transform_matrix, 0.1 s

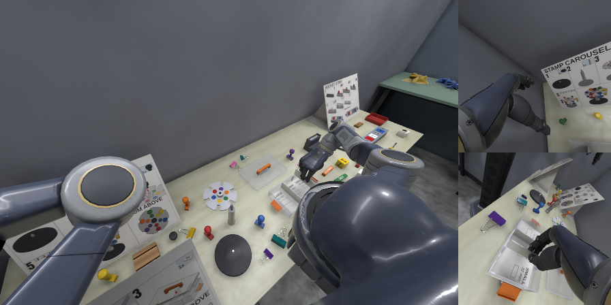R 285 -593 85, 1 7 -100, 3 100 7, 0, tips 15 39 124, 24 52 125, 6 52 125, -10 43 56, -22 42 51. L 434 318 374, 0 1 -100, -94 -34 0, 96, tips 15 12 123, 21 -106 124, 4 -106 125, -13 -107 122, -28 -104 102. Base. Camera 102 -50 667, 60 -42 -68, -57 -82 0
right matrix: -1.000 0.028 0.007 0.285 0.029 0.997 0.068 -0.593 -0.005 0.068 -0.998 0.085; gripper: 0.000; thumb: 0.015 0.039 0.124; index: 0.024 0.052 0.125; middle: 0.006 0.052 0.125; ring: -0.010 0.043 0.056; little: -0.022 0.042 0.051
left matrix: 0.337 -0.942 0.002 0.434 -0.942 -0.337 0.006 0.318 -0.005 -0.003 -1.000 0.374; gripper: 0.096; thumb: 0.015 0.012 0.123; index: 0.021 -0.106 0.124; middle: 0.004 -0.106 0.125; ring: -0.013 -0.107 0.122; little: -0.028 -0.104 0.102
base: 0.000 0.000 0.000

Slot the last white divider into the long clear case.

right matrix: -1.000 0.028 0.006 0.284 0.029 0.997 0.067 -0.593 -0.004 0.067 -0.998 0.080; thumb: 0.016 0.054 0.119; index: 0.022 0.045 0.122; middle: 0.005 0.045 0.121; ring: -0.010 0.042 0.056; little: -0.021 0.041 0.052
left matrix: 0.337 -0.942 0.002 0.433 -0.942 -0.337 0.005 0.318 -0.004 -0.003 -1.000 0.374
